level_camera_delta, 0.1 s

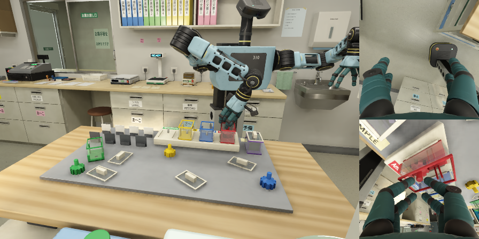R 204 317 847, -33 90 28, -64 0 -77, 17, tips 19 -16 131, 19 17 131, -19 13 131, -19 -13 130. L 797 172 985, 0 100 0, -99 0 -15, 112, tips 19 66 131, 19 -66 131, -19 -66 131, -19 66 131. Base. Camera 1281, 0 34 94, 100 0 0

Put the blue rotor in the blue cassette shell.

R500500500500500500499t500501500i500500500m500503501r500497501 L500500500500500500500 B500500500
